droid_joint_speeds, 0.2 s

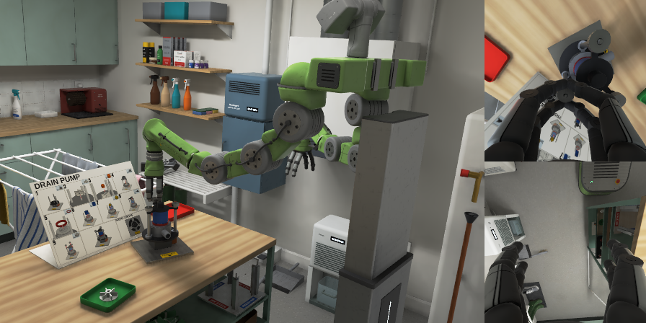R joints 27 -13 89 37 121 146 4, 465 -394 209, 0 0 -100, 0 100 0, 126, tips 18 -74 147, 18 74 147, -18 74 147, -18 -74 147. L joints 8 42 12 56 124 143 73, 647 275 181, 0 0 -100, -74 67 0, 0, tips 19 8 146, 18 -3 145, -18 -6 146, -18 5 146. Torso joints 847. Base. Camera -619 1205 759, 65 -72 -26, -73 -68 5

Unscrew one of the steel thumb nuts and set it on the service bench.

[0.00, 0.00, 0.00, 0.00, 0.00, 0.00, 0.00, 0.00, 0.000, 0.000, 0.000, 0.000, 0.000, 0.000, 0.000, 0.000, 0.000, 0.000, 0.000, 0.000, 0.00, 0.09, -0.24, 0.19, -0.06, 0.09, 1.98, 1.00, 0.000, 0.000, 0.000, 0.000, 0.000, 0.000, 0.000, 0.000, 0.000, 0.000, 0.000, 0.000, 0.000, 0.000, 0.000, 0.00]
